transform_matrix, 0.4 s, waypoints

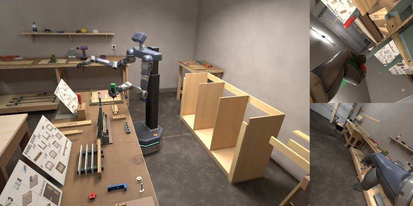R 627 -602 234, 31 -22 -93, 64 -68 37, 76, tips 15 1 125, 21 92 125, 4 92 126, -13 93 122, -27 91 108. L 575 488 274, 55 84 4, -84 54 7, 0, tips 18 -36 119, 22 -50 122, 5 -43 120, -12 -48 119, -27 -59 109. Base. Camera 1050 1987 924, -47 -77 -42, -86 51 3
right matrix: 0.707 0.638 0.306 0.627 0.704 -0.676 -0.216 -0.602 0.069 0.368 -0.927 0.234; gripper: 0.076; thumb: 0.015 0.001 0.125; index: 0.021 0.092 0.125; middle: 0.004 0.092 0.126; ring: -0.013 0.093 0.122; little: -0.027 0.091 0.108
left matrix: -0.036 -0.837 0.546 0.575 0.067 0.543 0.837 0.488 -0.997 0.067 0.036 0.274; gripper: 0.000; thumb: 0.018 -0.036 0.119; index: 0.022 -0.050 0.122; middle: 0.005 -0.043 0.120; ring: -0.012 -0.048 0.119; little: -0.027 -0.059 0.109
base: 0.000 0.000 0.000

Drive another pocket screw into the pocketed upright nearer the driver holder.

right matrix: 0.707 0.638 0.306 0.627 0.704 -0.676 -0.217 -0.603 0.069 0.368 -0.927 0.234; thumb: 0.016 0.002 0.125; ring: -0.013 0.092 0.122; little: -0.028 0.094 0.108
left matrix: -0.048 -0.831 0.554 0.540 0.065 0.551 0.832 0.480 -0.997 0.076 0.027 0.272; thumb: 0.020 -0.061 0.109; index: 0.019 -0.035 0.116; middle: 0.005 -0.043 0.119; ring: -0.012 -0.047 0.119; little: -0.026 -0.058 0.109
